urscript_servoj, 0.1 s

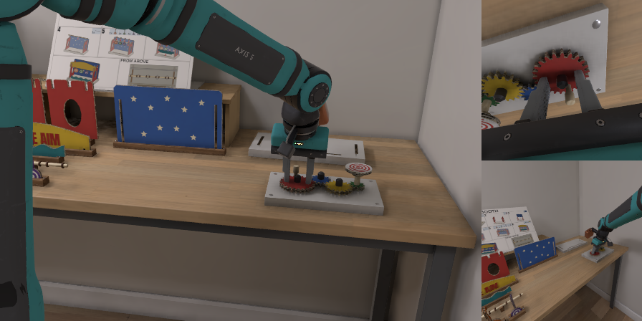R joints 27 2 114 14 50 -44, 647 -252 826, 32 5 -95, -16 99 0, 35. Camera -252 -441 1210, 88 31 -36, 34 -94 2
servoj([0.4723, 0.0269, 1.9848, 0.2501, 0.8764, -0.7668])
rq_move(174)

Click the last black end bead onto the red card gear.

servoj([0.4809, 0.0066, 1.9672, 0.2453, 0.9156, -0.7645])
